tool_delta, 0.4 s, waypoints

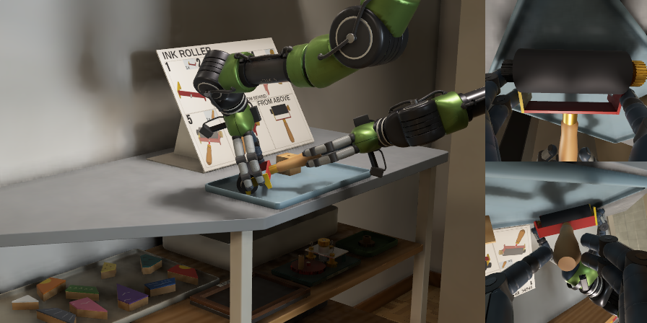R 147 395 1610, -93 35 7, -12 -12 -98, 31, tips 0 -25 145, 12 24 147, -12 23 147. L 34 430 1612, 33 95 -1, 14 -3 99, 109, tips 0 67 146, 12 -66 147, -12 -53 147. Base. Camera 473, 0 25 97, 100 -1 0

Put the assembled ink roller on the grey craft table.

R499500500501499478501t500501500i500500500m500500500 L500500499500500500486t500474504i500519503m500522500 B500500500
